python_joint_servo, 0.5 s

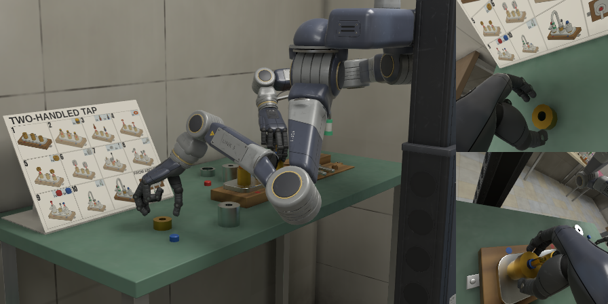R joints 30 81 -93 81 119 -88 -94, 399 -74 102, -1 1 -100, -80 60 1, 46, tips 15 16 125, 24 77 126, 7 77 125, -10 40 66, -21 39 59. L joints 107 43 -95 118 22 -77 37, 390 401 46, 0 0 -100, -86 -51 0, 59, tips 15 -10 124, 24 -83 125, 7 -84 125, -10 -40 66, -21 -39 59. Torso joints 573. Base. Camera -678 1372 487, 65 -74 -20, -75 -66 0
right.servo_j([0.532, 1.411, -1.616, 1.414, 2.076, -1.535, -1.642])
right.gripper.move(0.046)
right.move_thumb(0.015, 0.016, 0.125)
right.move_index(0.024, 0.077, 0.126)
right.move_middle(0.007, 0.077, 0.125)
right.move_ring(-0.010, 0.040, 0.066)
right.move_little(-0.021, 0.039, 0.059)
left.servo_j([1.863, 0.742, -1.666, 2.055, 0.391, -1.337, 0.638])
left.gripper.move(0.059)
left.move_thumb(0.015, -0.010, 0.124)
left.move_index(0.024, -0.083, 0.125)
left.move_middle(0.007, -0.084, 0.125)
left.move_ring(-0.010, -0.040, 0.066)
left.move_little(-0.021, -0.039, 0.059)
torso.move(0.573)
base.move(0.000, 0.000, 0.000)

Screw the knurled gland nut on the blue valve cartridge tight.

right.servo_j([0.204, 1.547, -1.777, 1.244, 2.049, -1.854, -2.397])
right.move_little(-0.021, 0.039, 0.060)
left.servo_j([1.865, 0.742, -1.667, 2.057, 0.391, -1.337, 0.638])
left.gripper.move(0.058)
